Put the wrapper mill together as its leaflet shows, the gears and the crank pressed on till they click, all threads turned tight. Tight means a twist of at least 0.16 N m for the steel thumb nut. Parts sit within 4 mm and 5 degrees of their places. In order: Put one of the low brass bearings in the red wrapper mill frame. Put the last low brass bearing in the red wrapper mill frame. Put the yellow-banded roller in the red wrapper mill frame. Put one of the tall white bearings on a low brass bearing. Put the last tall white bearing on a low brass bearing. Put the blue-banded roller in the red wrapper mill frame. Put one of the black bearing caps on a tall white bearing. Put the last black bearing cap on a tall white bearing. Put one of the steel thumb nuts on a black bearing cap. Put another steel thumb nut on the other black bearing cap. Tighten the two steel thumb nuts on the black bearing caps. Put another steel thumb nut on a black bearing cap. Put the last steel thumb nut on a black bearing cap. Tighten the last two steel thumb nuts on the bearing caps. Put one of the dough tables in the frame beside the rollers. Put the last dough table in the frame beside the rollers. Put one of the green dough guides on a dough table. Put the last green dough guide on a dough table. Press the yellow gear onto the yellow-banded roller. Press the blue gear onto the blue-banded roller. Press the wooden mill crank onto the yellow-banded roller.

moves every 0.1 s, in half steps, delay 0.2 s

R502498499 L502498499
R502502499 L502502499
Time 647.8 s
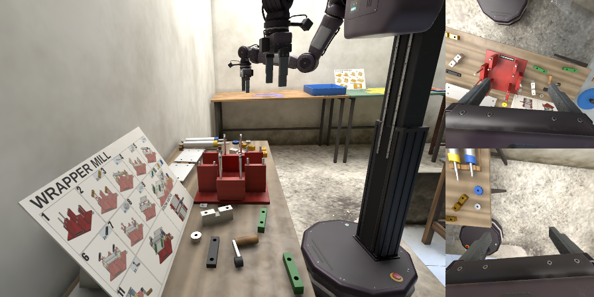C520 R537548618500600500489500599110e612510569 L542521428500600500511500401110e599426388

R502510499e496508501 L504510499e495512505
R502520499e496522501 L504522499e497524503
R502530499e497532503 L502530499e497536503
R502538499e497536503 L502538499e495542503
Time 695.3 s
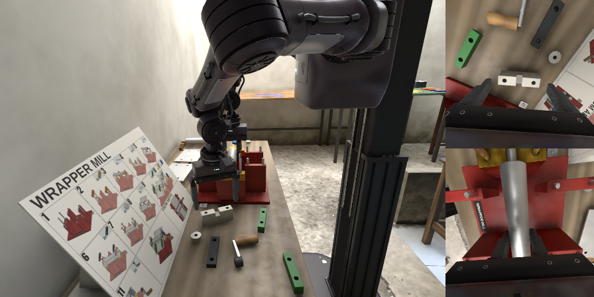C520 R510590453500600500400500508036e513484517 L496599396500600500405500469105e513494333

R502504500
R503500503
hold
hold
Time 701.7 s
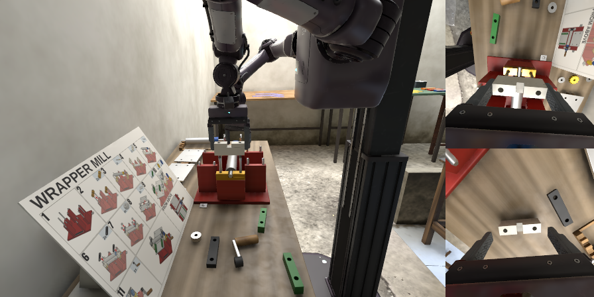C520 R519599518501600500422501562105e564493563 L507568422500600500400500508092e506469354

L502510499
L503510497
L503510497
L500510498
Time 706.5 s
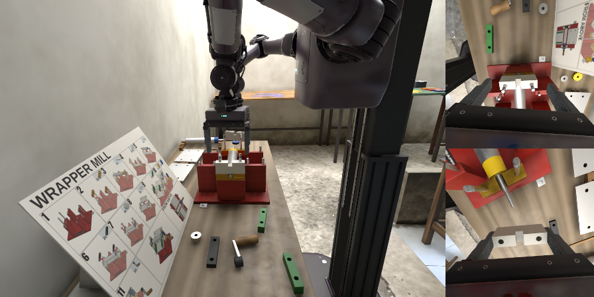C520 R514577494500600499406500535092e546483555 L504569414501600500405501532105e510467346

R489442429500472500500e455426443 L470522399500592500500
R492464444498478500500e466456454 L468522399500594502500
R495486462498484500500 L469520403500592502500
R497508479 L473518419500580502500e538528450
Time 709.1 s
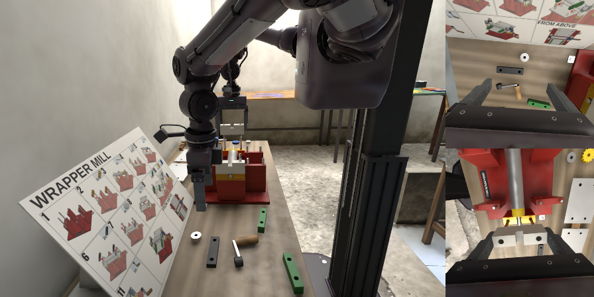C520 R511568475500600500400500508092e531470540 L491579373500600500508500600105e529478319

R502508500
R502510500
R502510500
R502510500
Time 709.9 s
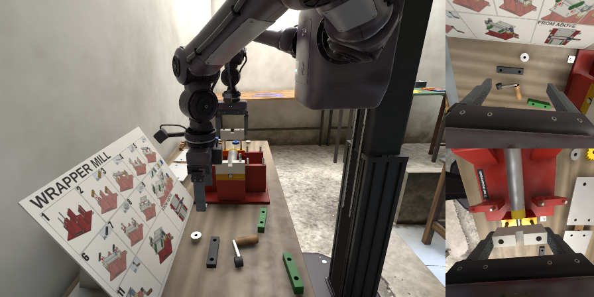C520 R511572475500600500400500508092e529472539 L491579373500600500508500600105e529478319

hold
R504516501
R504534501
R501542502
R501540502498500500500e489518493
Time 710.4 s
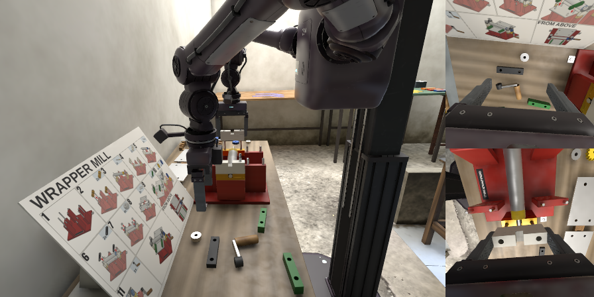C520 R511576475500600500400500508092e528474538 L491579373500600500508500600105e529478319

R502528500
R502514500500500500513
R502506500
hold
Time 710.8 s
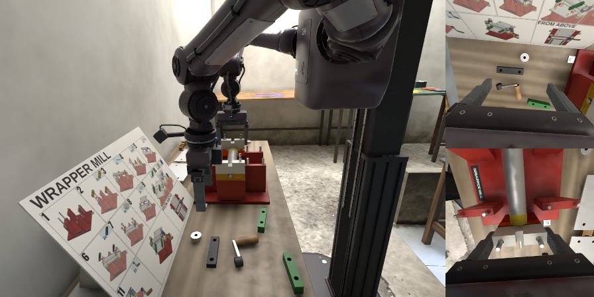C520 R511583475500600500400500508092e526477537 L491579373500600500508500600105e529478319

hold
R501500502
hold
hold
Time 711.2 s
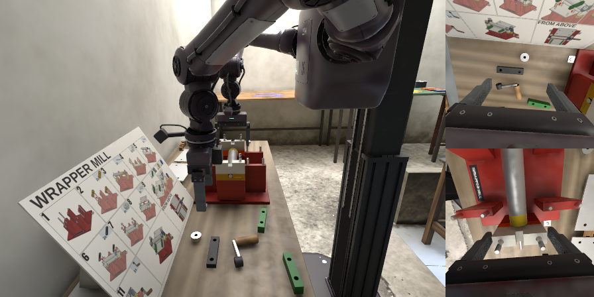C520 R511583475500600500400500508105e526478537 L491579373500600500508500600105e529478319

hold
R502478500
R502456500
R502440500
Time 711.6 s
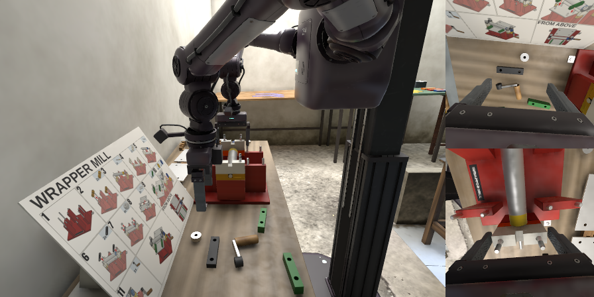C520 R511580475500600500400500508105e527477538 L491579373500600500508500600105e529478319

R501432504500500500460
R495448519500508500460
R491472535500516500460
R484492547500522500500e531498531
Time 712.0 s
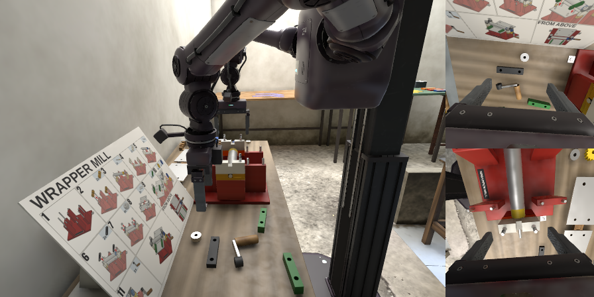C520 R510569476500600500401500510105e532471541 L491579373500600500508500600105e529478319

R479504559500526500460e533506531
R475516574500532500470e538518537
R469526589500538500500e542522538
R466530599502544500500
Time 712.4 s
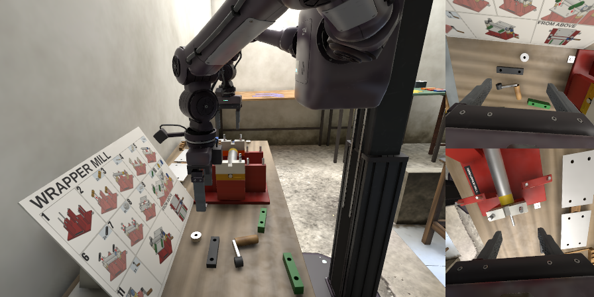C520 R506569489500600499405500530065e540473549 L491579373500600500508500600105e529478319

R463532602502546500500
R463532602500546500500
R463532604500546502500
R463532602501546502500
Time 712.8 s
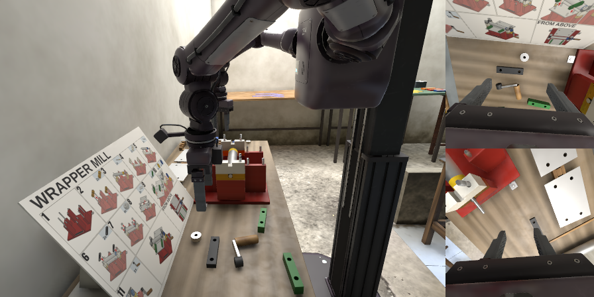C520 R497577512500600499421501561052e549479556 L491579374500600500508500600105e529478319

R463532602502548500500
R463532602502548500500
R461532602502546500500
R461530602502546500500
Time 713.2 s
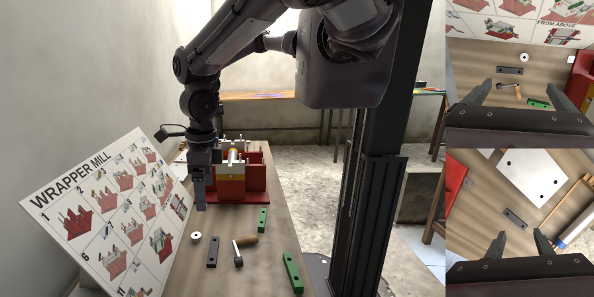C520 R488585538500600500452500588052e552484558 L491579374500600500508500600105e529478319

R461530602501546502500e477530492
R464530598500544502500
R468528591500542500500
R471522571502534500500
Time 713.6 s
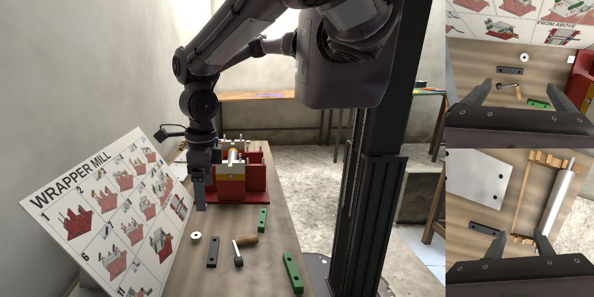C520 R479593560500600499485501599052e547489556 L491579374500600500508500600105e529478319

R481520551501524502500
R491520527501514502500
R498522510
R500514502
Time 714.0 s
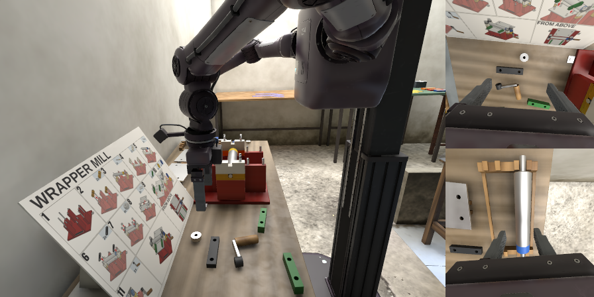C520 R475598570500600500501500600052e541494552 L491579374500600500508500600105e529478319

R502504499
hold
hold
hold
hold
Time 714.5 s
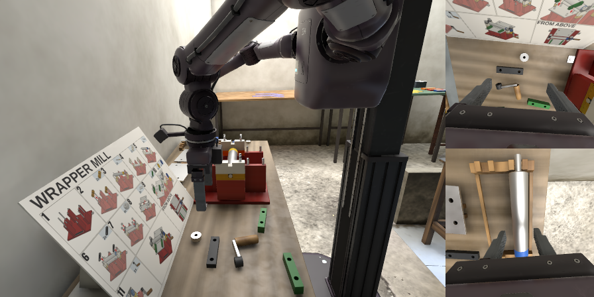C520 R475599570500600500501500600052e540495551 L491579374500600500508500600105e529478319

R503496497
hold
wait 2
R504512499500506500500
R504528501500510498500
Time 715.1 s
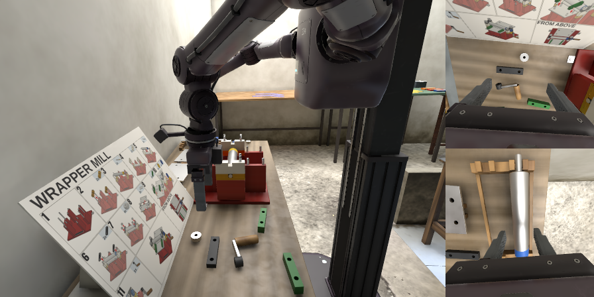C520 R475599570500600500501500600052e540495552 L491579374500600500508500600105e529478319

R504538501
R504538499500502500500
R504532499
R502520499500502502500
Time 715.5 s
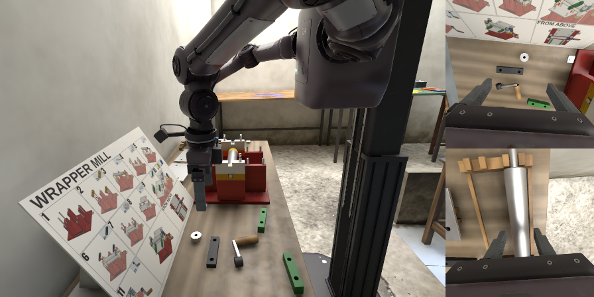C520 R475607571501600500505500600052e538500549 L491579374500600500508500600105e529478319

R502510499
hold
hold
R503496497500500500471
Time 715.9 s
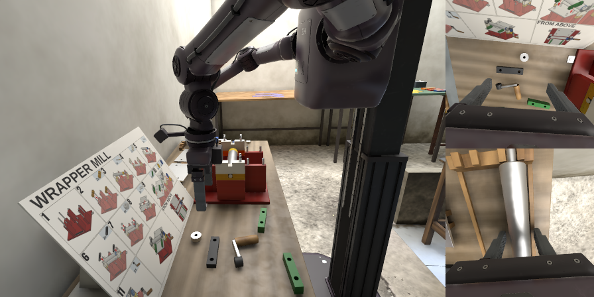C520 R475610571500600500506500600052e537502549 L491579374500600500508500600105e529478319

hold
R502498499
hold
hold
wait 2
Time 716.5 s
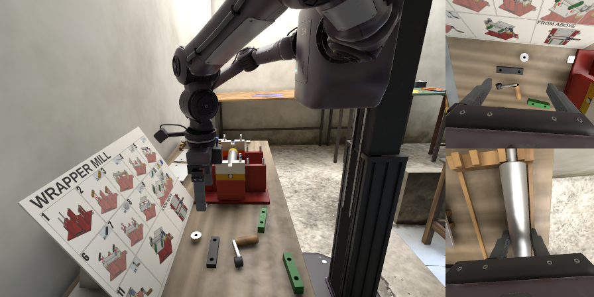C520 R475610571500600500506500600036e537502549 L491579374500600500508500600105e529478319

hold
R503476497 L506514491e501518494
R504454493 L509532482e504536491
R507438473 L514552469e512546485
R518436447e529458524 L516566461e517550484
